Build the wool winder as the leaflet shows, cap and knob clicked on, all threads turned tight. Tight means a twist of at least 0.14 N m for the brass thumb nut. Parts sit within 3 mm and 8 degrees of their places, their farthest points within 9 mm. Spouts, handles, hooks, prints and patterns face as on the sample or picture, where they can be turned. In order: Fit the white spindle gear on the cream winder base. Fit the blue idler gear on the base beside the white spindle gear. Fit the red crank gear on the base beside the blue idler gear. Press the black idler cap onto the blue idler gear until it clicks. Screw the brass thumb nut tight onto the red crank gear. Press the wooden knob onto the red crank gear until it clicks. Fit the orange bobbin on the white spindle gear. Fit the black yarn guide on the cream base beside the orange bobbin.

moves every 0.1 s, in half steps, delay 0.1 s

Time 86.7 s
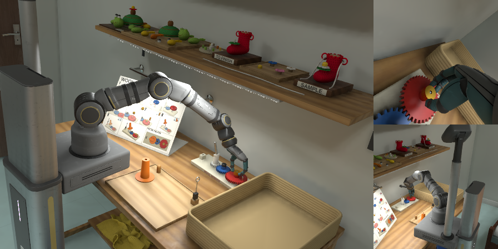C523 R573679561499600500578501437023t509521604i520558605m505555605e486593557

Rt503494500i500504500m500507500
Ri500501500
Rt501499500
hold
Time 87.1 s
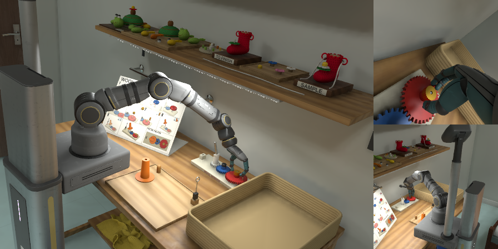C523 R573679562499600500578501437034t512515604i520563605m505562605e486593557

R500496500i500501500
R500482500
R496464500502500498500
R476452499513504495500
R452448500524506489500
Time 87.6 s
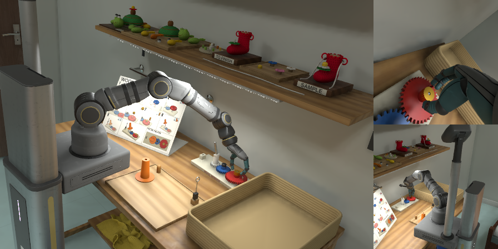C523 R573677562499600500578500437035t512516604i520563605m505563605e485592557

R423458501532510486500
R405470503536512482500
R389480505538516482500
R376486505538518482500
